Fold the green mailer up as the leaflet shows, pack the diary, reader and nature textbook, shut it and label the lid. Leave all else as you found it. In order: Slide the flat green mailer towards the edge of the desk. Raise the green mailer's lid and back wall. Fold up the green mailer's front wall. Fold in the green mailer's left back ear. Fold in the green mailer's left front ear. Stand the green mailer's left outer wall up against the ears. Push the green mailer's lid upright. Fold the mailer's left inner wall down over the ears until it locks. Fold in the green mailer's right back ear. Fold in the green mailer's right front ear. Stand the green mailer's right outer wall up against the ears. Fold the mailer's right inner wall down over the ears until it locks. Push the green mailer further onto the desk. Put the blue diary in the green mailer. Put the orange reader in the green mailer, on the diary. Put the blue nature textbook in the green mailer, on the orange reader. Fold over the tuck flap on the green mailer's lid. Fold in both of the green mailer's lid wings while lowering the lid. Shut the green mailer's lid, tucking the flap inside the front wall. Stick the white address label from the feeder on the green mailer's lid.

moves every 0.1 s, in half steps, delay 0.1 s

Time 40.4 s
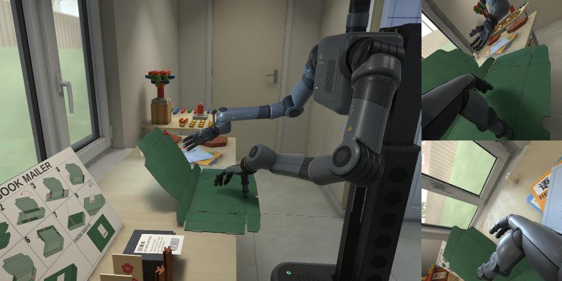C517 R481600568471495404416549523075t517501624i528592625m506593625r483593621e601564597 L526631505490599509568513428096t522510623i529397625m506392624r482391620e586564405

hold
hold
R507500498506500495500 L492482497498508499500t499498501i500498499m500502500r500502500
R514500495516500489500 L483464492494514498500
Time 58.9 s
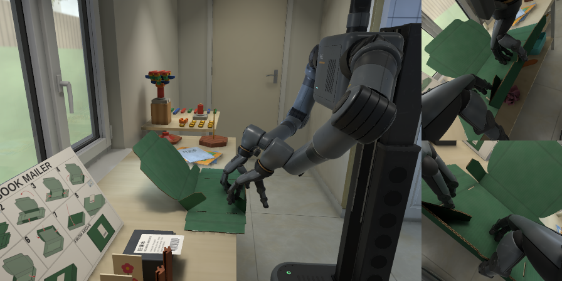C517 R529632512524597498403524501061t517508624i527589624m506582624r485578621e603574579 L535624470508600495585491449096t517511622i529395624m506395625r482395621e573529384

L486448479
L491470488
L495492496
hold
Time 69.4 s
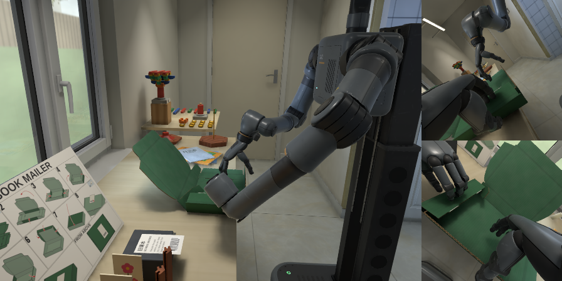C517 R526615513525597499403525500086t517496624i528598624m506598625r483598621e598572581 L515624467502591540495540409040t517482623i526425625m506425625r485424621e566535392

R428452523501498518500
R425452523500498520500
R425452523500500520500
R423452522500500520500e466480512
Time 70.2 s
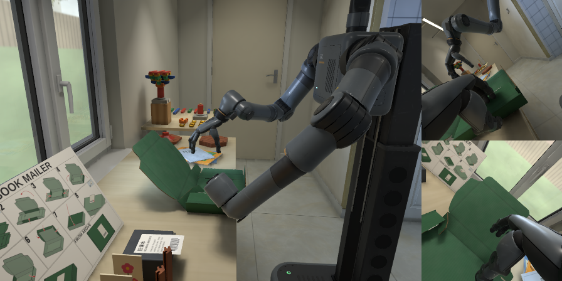C517 R494595522498600500400498498085t517495624i528597624m506598625r483598621e585565584 L515624467502591540495540409040t517482623i526425625m506425625r485424621e566535392

R422452524500498520500
R422454521500498520500
R422454521500500520500e466478502
R421464518500500517500e461476498
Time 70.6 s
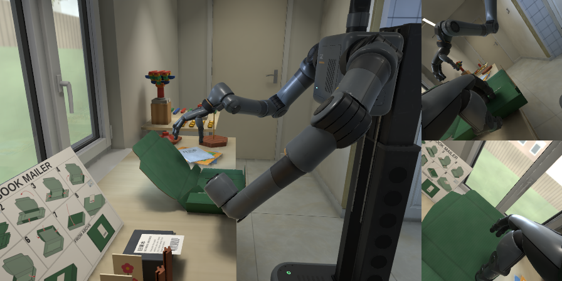C517 R477584527483599499402483496085t517495624i528597624m506598625r483598621e578561584 L515624467502591540495540409040t517482623i526425625m506425625r485424621e566535392

R420476517499500512500
R419488514
R418496508
R420502507
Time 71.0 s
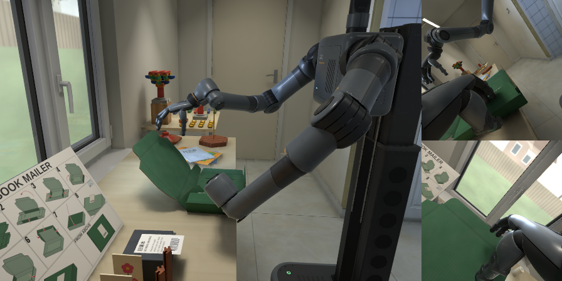C517 R458578531475597499403475496085t517495624i528597624m506598625r483598621e568555582 L515624467502591540495540409040t517482623i526425625m506425625r485424621e566535392

R425506506
R449526504
R474546501
R500554500
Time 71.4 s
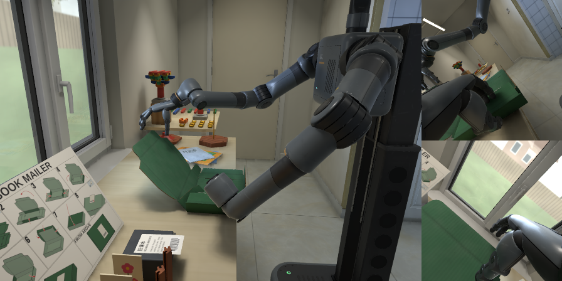C517 R443579532475597499403475496086t517495624i528597624m506598625r483598621e559550575 L515624467502591540495540409040t517482623i526425625m506425625r485424621e566535391

R522546497500500503500
R548520496 Lm500501501
R566492495500500503500e545526539
R572472494501500506500
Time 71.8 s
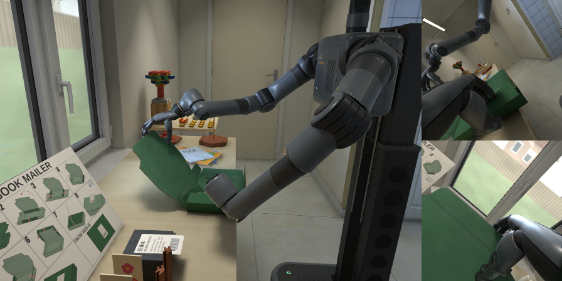C517 R447588531473596499404473496086t517495624i528599624m506598625r483598621e564554575 L515624467502591541495541409040t517482623i526425625m506425625r485424621e566535391

R573470493501500506500
R574472491501500506500i499495502
R576476492501500506500i499494502
R579478492501498506500i499494502
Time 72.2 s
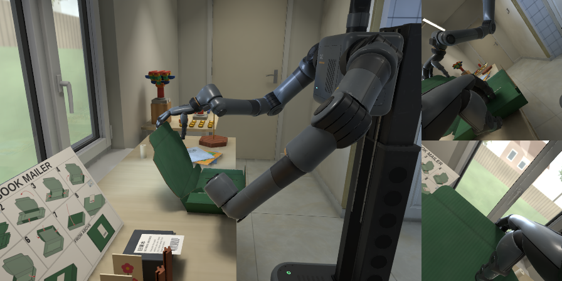C517 R463580530468595499405468496087t517495624i529600624m506598625r483598621e574560583 L515624467502591541495541409040t517482623i526425625m506425625r485424621e566535392

R579478492500498507500 L502506501
R578484494500500507500e553514523
R575490494499500504500e550512520 L502506501500500500500m500500499
R565494494499500504500e546510515
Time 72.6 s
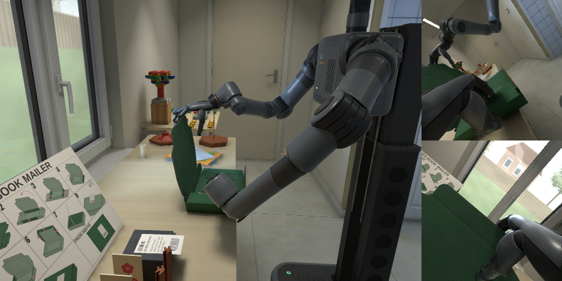C517 R480575528462592498408462496085t517495624i528595626m506598625r483598621e587564588 L515624467502591541495541409040t517482623i526425625m506425625r485424621e566535392

R553496493500500503500
R539498495500500503500i500501500 Lm500501500
R528500496i500501499
R514500498i500502499
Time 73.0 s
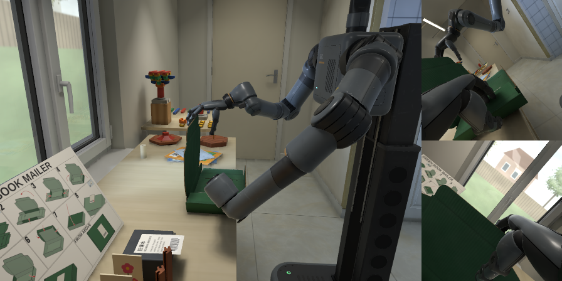C517 R492574527459591498409459496084t517495624i528595626m506598625r483598621e596566591 L515624467502591541495541409041t517482623i526425625m506425624r485424621e567535392

R503500500500500500500
R500500500
Ri500501500
hold
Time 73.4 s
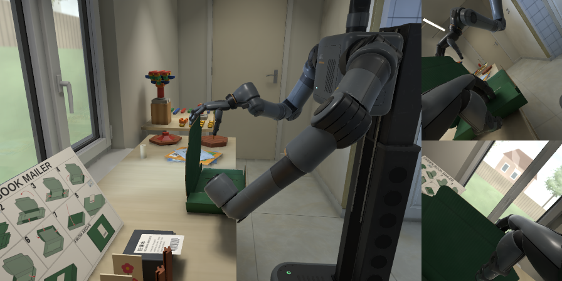C517 R494574527459591498409459496086t517495624i528598625m506598625r483598621e597566591 L515624467502591541495541409041t517482623i526425625m506425624r485424621e567535392

hold
R500500500
R503498500 Lm500501501
hold
R503500500i500499500
hold
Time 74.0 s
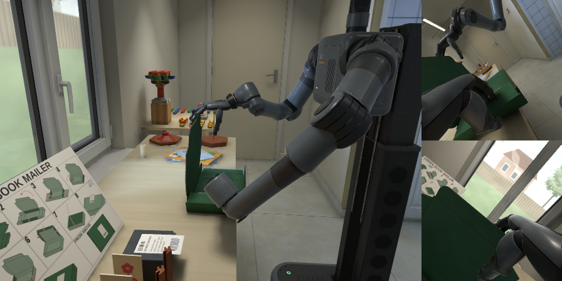C517 R494574527459591498409459496086t517495624i528598625m506598625r483598621e597566591 L515624467502591541495541409040t517482623i526425625m506425625r485424621e567535392

L500506503
L500504503m500501500
L500500507500502500500
L499496514502500501500
L503494520506494499500
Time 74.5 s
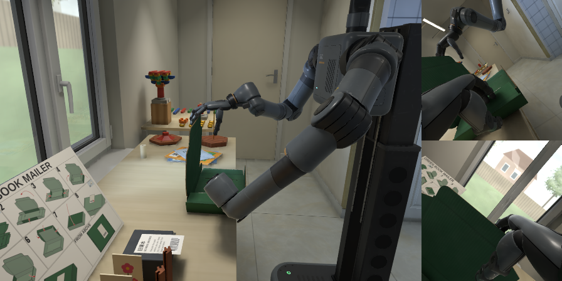C517 R495574527459591498409459496086t517495624i528597625m506598625r483598621e597566591 L515624467502591541495541409040t517482623i526425625m506426625r485424621e566535392

L509496522508486499500
R500500500 L512498521510482500500
L511500518510486500500m500498500
L506504512
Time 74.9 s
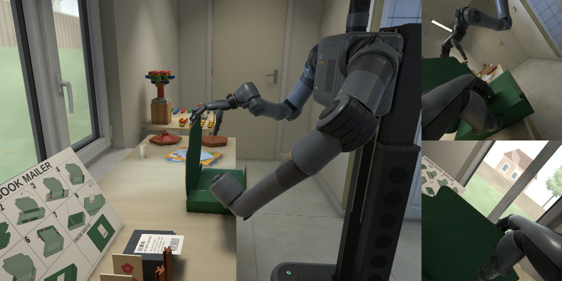C517 R495574527459591498409459496086t517495624i528597625m506598625r483598621e597566591 L516622472498589546504546412040t517482623i526425625m506426625r485424621e571538390

L501508508500502500500
L497516508497510500500t500499500
L496520509492516501500
L495516506482514501500
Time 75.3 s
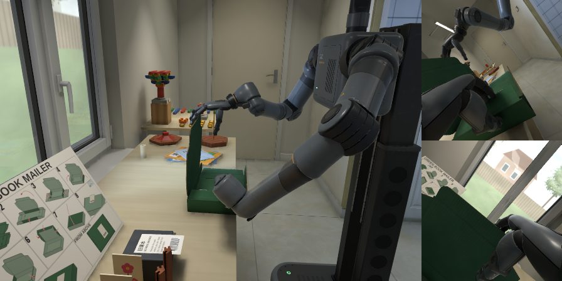C517 R495574527459591498409459496086t517495624i528597625m506598625r483598621e597566591 L516624474499588547502547412041t517482623i526425625m506424624r485424621e570539392

L495508506473512499500
L495504506467510500500
L495504506465510503500m500501501
L496506505465506503500m500502501
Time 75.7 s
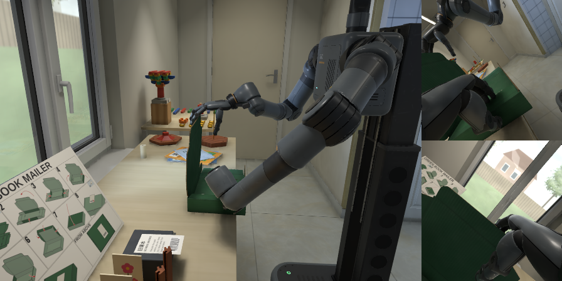C517 R495574527459591498409459496086t517495624i528597625m506598625r483598621e597566591 L515626475502595530493531405041t517481623i526425625m506424624r485424621e562534395

Ri500501500 L499510504465502503500
L499514504465500503500
L499518504463500502500
L500526500463500502500
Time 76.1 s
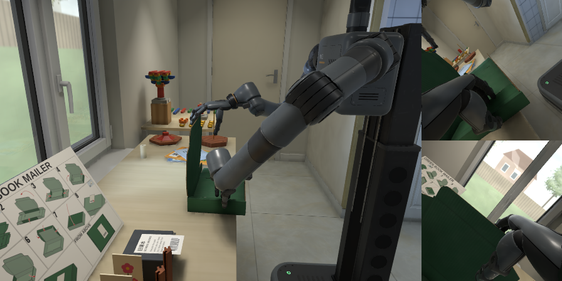C517 R495574527458591498409458496086t517495624i528598625m506598625r483598621e597566591 L515626476499600502489502401039t517481623i526425625m506426623r485424621e550521402

L499530494466500502500
Ri500499501 L497532490472500501500m500497504
L497532488477500500500m500495505
L496530485
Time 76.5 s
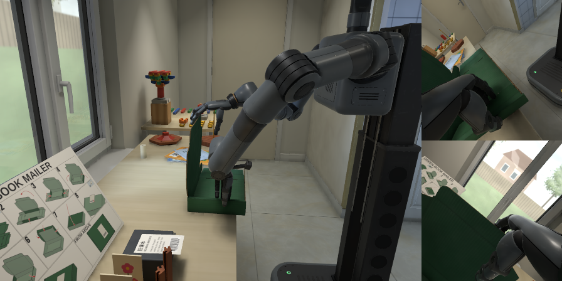C517 R495574527458591498409458496086t517495624i528598625m506598625r483598621e598566591 L515627477497599484489484402038t517482623i526425625m506430621r485424621e543514410

Ri500498500 L498528483493498500500m500492506
Lm500494505
Ri500499499 Lt500497500m500496502
Lt500499500m500499500
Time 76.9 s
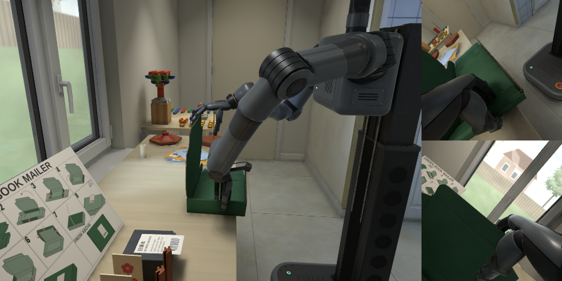C517 R494574527459591498409459496085t517495624i528597625m506598625r483598621e597567591 L515631474497598479490479403042t517482623i526425625m506423627r485424621e541514412

R502498501i500501500 Lt500499500m500507498r500501500
R486496502i500501500 L500500500497500500500t500495500m500511497r500505500
R465490503501500498500 L498502499496500499500t500500501
R458468506501500496500 L497504500496500499500t501489498i500506499m500504498r501507500
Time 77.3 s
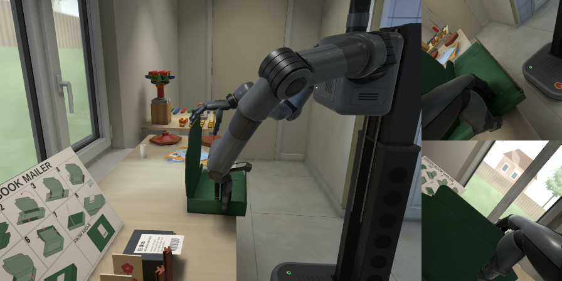C517 R493573527459591498409459496086t517495624i528597625m506598625r483598621e596566591 L515631474497597477490477403040t517481624i526425625m506425626r485426621e541514413

R465442506 L499504502494500501500t502474493i499514497m500506497
R481446518501498496500 L500504500494500501500t504461486i498520495m500509497
R497468538502496491500e485476529 L502504501494500501500i499517495m500510497
R503500560502494484500 L502502501494500501500t503473489i498520494m500515496r500506498
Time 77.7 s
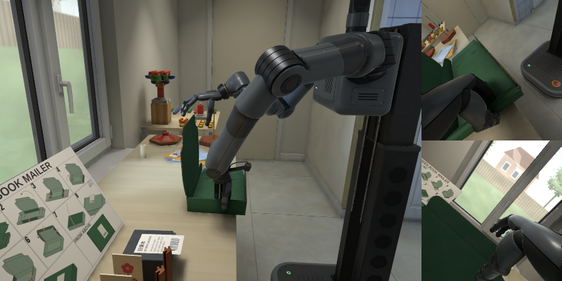C517 R486564529462592498408462495086t517495624i528597625m506598625r483598621e587563590 L515632474497597474490474404021t517468621i526431624m506429624r486432621e540513416

R506530575504492478500 L502502501494500501500i498521493
R507548580504492475500 L500502500494500501500t503472488i498521493m500515495
R506556578505492474500 L500502500494500501500t504471488i498519494m500513496
R506562572505494471500 L500502500i498519494m500512497r500502500
